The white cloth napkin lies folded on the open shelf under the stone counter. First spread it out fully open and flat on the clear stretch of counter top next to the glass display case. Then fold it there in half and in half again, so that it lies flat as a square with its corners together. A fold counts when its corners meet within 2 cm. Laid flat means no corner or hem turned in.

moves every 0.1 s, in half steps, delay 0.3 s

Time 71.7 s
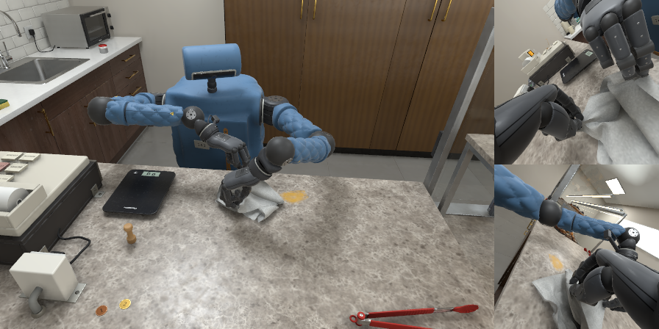C535 R492647454531593480579463450000t517544622i524557624m506553623r486543557e380611485 L491653420494600500600506492000t516454621i524444624m506447623r486457557e559635471

R459454508500508500500 L539440525499466511500m500510495
R458452509500508500500 L539438525499466511500
R458450509500508500500 L537438524497466512500t504480490
R459450508500508500500e472478527 L538440528497466512500
R461448508498506499500 L537440530495468511500
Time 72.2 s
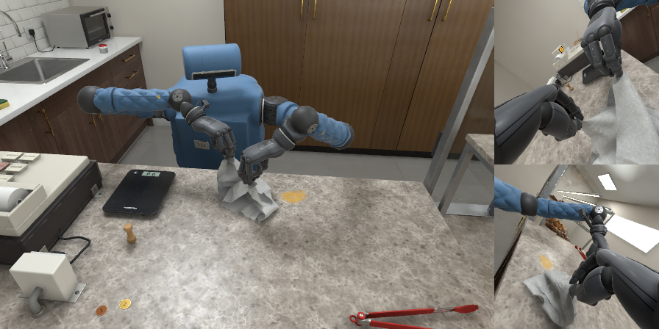C535 R481635456529593478574463444000t517544622i524557624m506553623r486543557e371604491 L502636426484599494595517525000t516454621i524444624m506447623r486457557e576631482

R460442510495502496500 L535438534493468510500
R461438508495502496500 L532436537490468511500
R464436507494500495500 L530436540489468510500
R465436508494500493500 L532436541489468510500
R463436509494500493500e474496523 L532438541490468508500
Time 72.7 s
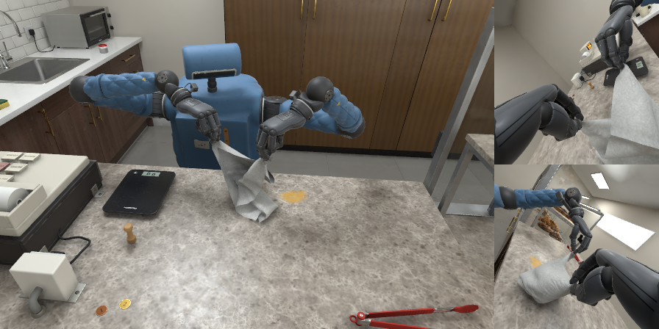C535 R471621457530592474570461440000t517544622i524557624m506553623r486543557e363599498 L513620433477596483581528552000t516454621i524444624m506448623r486457557e587628494

R463434509494500493500e476494524 L532438541490466508500
R463434509494500493500e479496521 L530436540489466510500
R464434507494500493500 L530436540489468510500
R465436510494500493500 L529438542488468508500
R466434515493500492500t503522490i499487495 L528436544488468508500i499513495
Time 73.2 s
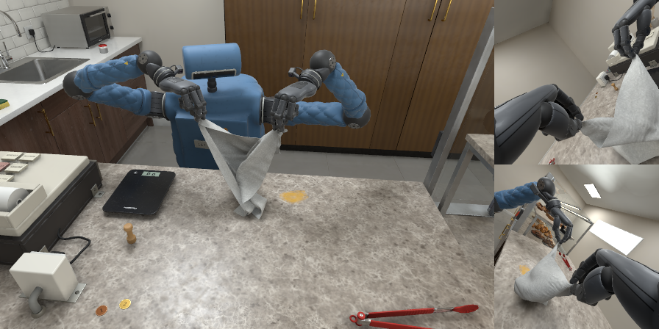C535 R461603459535589470567454442000t517544621i524557624m506553623r486543557e356597505 L521603443476591466558542570000t516454621i524444624m506448623r486457557e594624505

R472434527493500492500 L526434549488470508500e500474513
R479436541493500492500 L520436556489472506500e495466511
R486434555493500492500t503522489i499486494m500489494 L518436561489474504500e491464505
R492436565493500492500 L514436566489476504500e486458502
R494440570493500492500 L514438570490476502500i499513495e483454503
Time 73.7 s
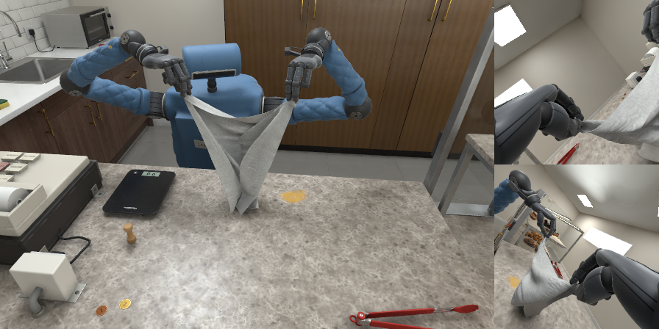C535 R453588461540585465564447445000t517544622i524557624m506553623r486543557e351596510 L529588452481585451534553578000t516454621i524445624m506448623r486457557e595618510

R495448573494500493500 L514446570491476500500m500507496e481452507
R499462574496500494500 L511464571494478499500
R503480574497500497500 L508480574496482500500t504482491i499513494
R505494560 L505492560498486499500
R503500541e499500502 L503498541500490500500
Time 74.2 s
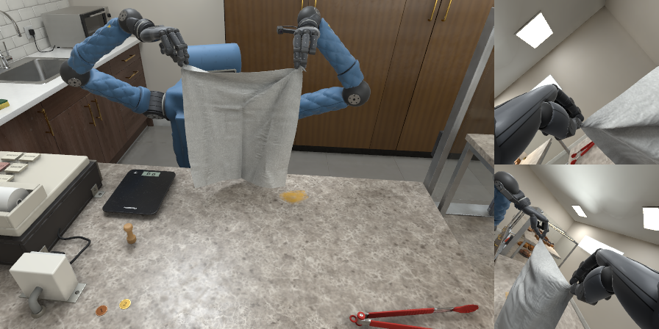C535 R450570479547578459560438449000t517545622i524556624m506553623r486543557e349591518 L535570471492578438511563577000t516452620i524446624m506450622r486457557e592606512

R500500520e502504492 L500502520
R499500506 L498500508
hold
hold
hold
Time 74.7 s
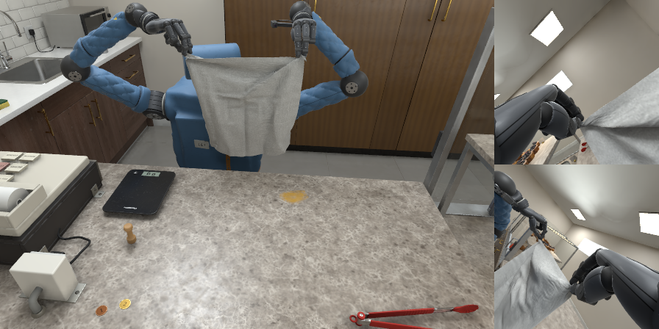C535 R451568492548577458559436450000t517545622i524556624m506553623r486543557e348589522 L537568484499576436501564576000t516451620i524445624m506450622r486457557e590600515

hold
hold
hold
hold
hold
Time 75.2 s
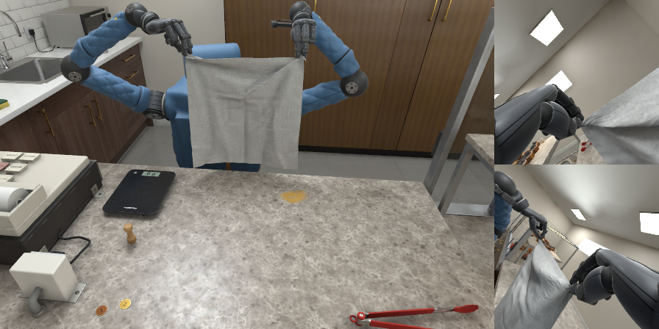C535 R451568492548577458559436450000t517545622i524556624m506553623r486543557e348589522 L537568484499577436501564577000t516451620i524445624m506450622r486457557e590600515

hold
hold
hold
hold
hold
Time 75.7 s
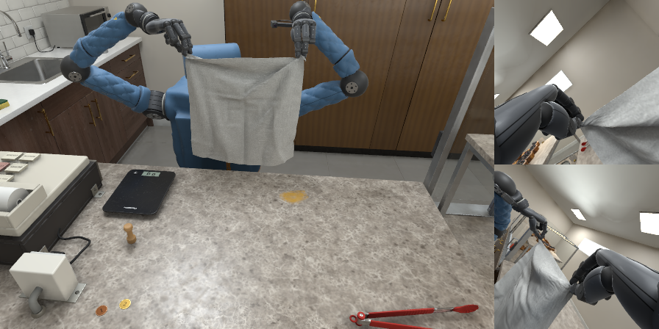C535 R451568492548577459559436450000t517545622i524556624m506553623r486543557e348589522 L537568484499577436501564577000t516451620i524445624m506450622r486457557e590600515

hold
hold
hold
hold
hold
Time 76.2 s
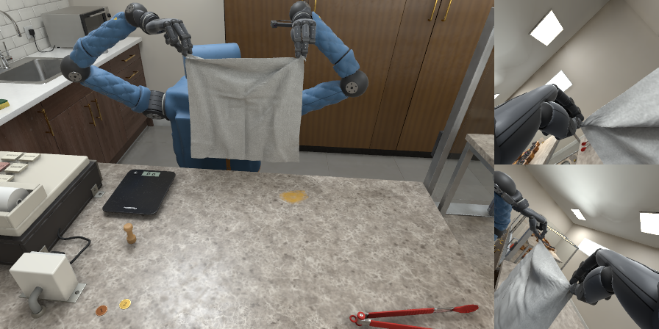C535 R451568492548577459559436450000t517545622i524556624m506553623r486543557e348589522 L537568484499577436501564577000t516451620i524445624m506450622r486457557e590600515

hold
hold
hold
hold
hold
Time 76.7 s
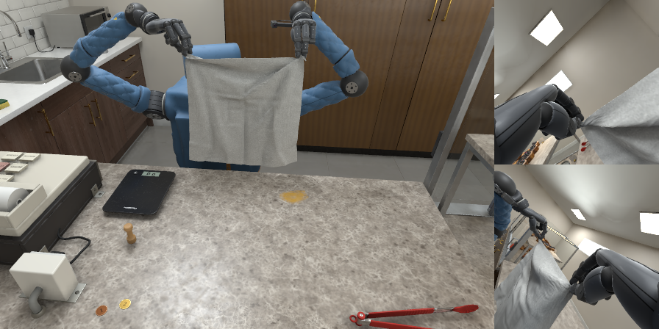C535 R451568492548577459559436450000t517545622i524556624m506553623r486543557e348589522 L537568484499577436501564577000t516451620i524445624m506450622r486457557e590600515

hold
hold
hold
hold
hold
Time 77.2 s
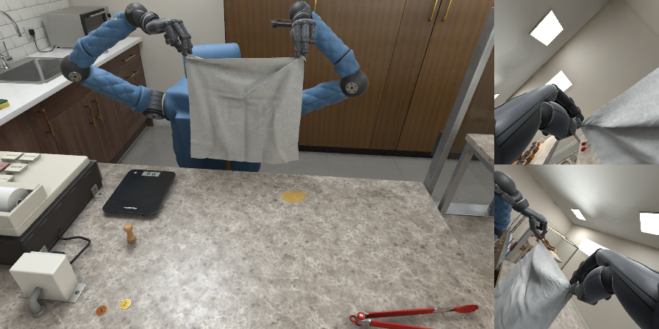C535 R451568492548577459559436450000t517545622i524556624m506553623r486543557e348589522 L537568484499577436501564577000t516451620i524445624m506450622r486457557e590600515

hold
hold
hold
hold
hold
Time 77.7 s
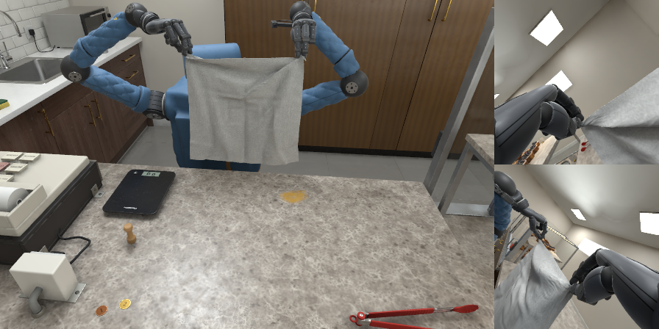C535 R451568492548577459559436450000t517545622i524556624m506553623r486543557e348589522 L537568484499577436501564577000t516451620i524445624m506450622r486457557e590600515

hold
hold
hold
hold
hold
R499514506 L499514506500502500500
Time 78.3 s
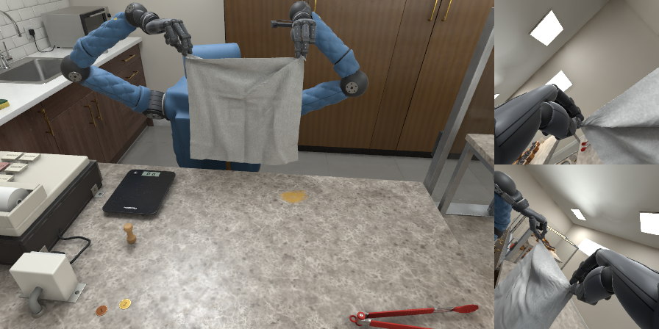C535 R451568492548577459559436450000t517545622i524556624m506553623r486543557e348589522 L537568484499577436501564577000t516451620i524445624m506450622r486457557e590600515

R499530511 L500530509500504500500
R500544513498500499500 L501544512500506500500
R500552513 L501552512500508500500
R500556504501502498500 L500556504500508500500
R499552493501502498500 L498554490e529550522
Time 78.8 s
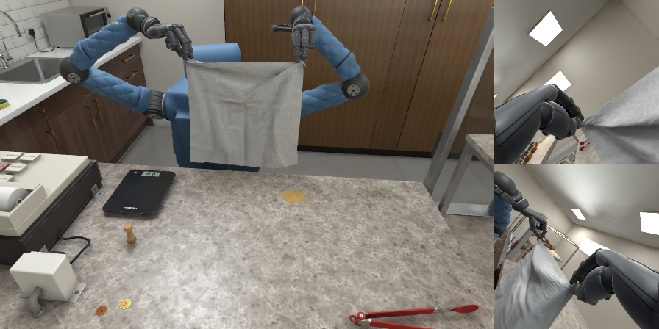C535 R451572493548577458559436450000t517545622i524556624m506553623r486543557e347590522 L537573485498577436503564577000t516451620i524445624m506450622r486457557e592602516

R495546467500502500500 L494546464500500500500e519540516
R491538443500504500500e491526485 L491538443500496500500
R489536424500506500500e493526481 L491534425500494500500
R490534421500506500500 L490534421500492500500
R490536421502506501500 L490536422502492501500
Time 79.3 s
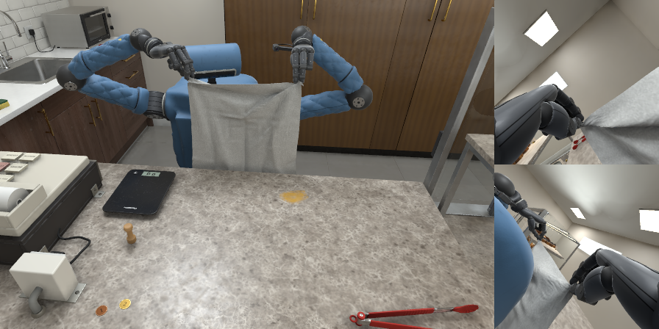C535 R451587489548577457557436449000t517545622i524556624m506553623r486543557e342597521 L536587480496576436506564576000t516451620i524445624m506450622r486457557e599615521

R491540423501508503500 L489540424502492501500
R492546426503508503500 L492546428503494499500
R492550428505510504500e505522476 L493550430504494500500
R492552428505510504500e512518475 L492550432506494501500
R493550429505510504500e513518473 L492550432506494501500
